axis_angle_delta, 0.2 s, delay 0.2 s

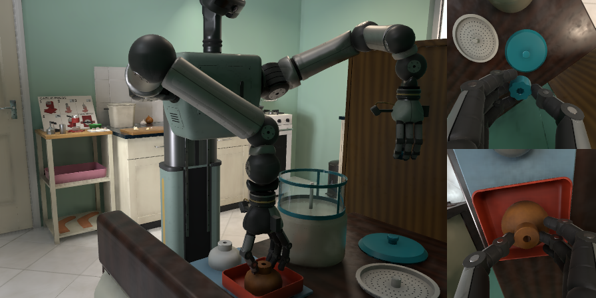R 520 -135 825, 0 0 -100, 0 100 0, 32, tips 0 -18 146, 23 40 146, 0 31 147, -23 40 146. L 552 330 1052, 1 0 -100, -73 69 0, 27, tips 0 21 145, 23 -15 146, 0 -24 148, -23 -15 146. Base. Camera 1180 -646 1252, -84 51 -18, 52 85 0

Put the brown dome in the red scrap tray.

right position: 0.0 -0.1 0.0; rotation: -0.86 0.49 0.14 0.1; gripper: 4.9; thumb: 0.0 -0.8 -0.1; index: 0.0 0.0 0.0; middle: 0.0 1.0 0.0; ring: 0.0 0.0 0.0
left position: 0.0 0.0 0.0; gripper: 1.2; thumb: 0.0 -0.7 -0.2; index: 0.0 0.1 0.0; middle: 0.0 1.1 -0.3; ring: 0.0 0.0 0.0
base: 0.0 0.0 0.0
